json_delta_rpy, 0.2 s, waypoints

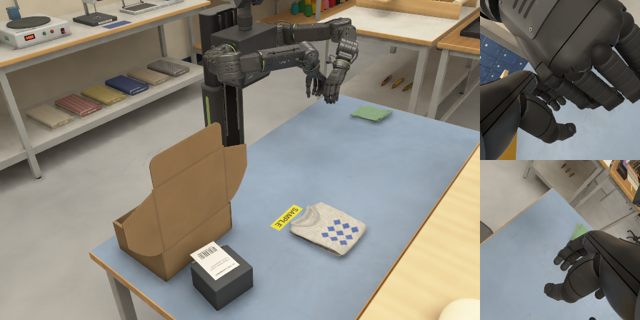R 450 -72 177, 0 -14 -99, 0 99 -14, 29, tips 12 19 104, 18 60 105, 3 60 105, -11 60 102, -23 62 92. L 540 -73 178, 14 -9 -99, 0 100 -9, 29, tips 13 -18 104, 17 -60 105, 4 -59 106, -11 -60 102, -23 -61 91. Base. Camera 1258 -1418 882, -56 62 -55, 76 65 -4

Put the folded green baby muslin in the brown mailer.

{"right": {"position": {"x": 0.1, "y": 0.0, "z": -0.2}, "rotation": {"roll": 0.1, "pitch": 0.0, "yaw": 0.0}, "thumb": {"thumb_x": 0.7, "thumb_y": -0.6, "thumb_z": 0.4}, "index": {"index_x": 0.0, "index_y": 0.1, "index_z": 0.0}, "middle": {"middle_x": -0.1, "middle_y": -0.1, "middle_z": 0.1}, "ring": {"ring_x": -0.4, "ring_y": 0.3, "ring_z": -0.1}, "little": {"little_x": 0.3, "little_y": 0.1, "little_z": 0.2}}, "left": {"position": {"x": 0.1, "y": -0.1, "z": -0.2}, "rotation": {"roll": 0.1, "pitch": 0.0, "yaw": 0.0}, "thumb": {"thumb_x": -0.1, "thumb_y": 0.6, "thumb_z": 0.1}, "index": {"index_x": 0.7, "index_y": -0.6, "index_z": 0.3}, "middle": {"middle_x": 0.1, "middle_y": -0.4, "middle_z": 0.0}, "ring": {"ring_x": 0.0, "ring_y": 0.8, "ring_z": -0.1}, "little": {"little_x": -0.1, "little_y": -0.2, "little_z": 0.0}}, "base": {"forward": 2.5, "left": 54.7, "turn_left": 0.0}}
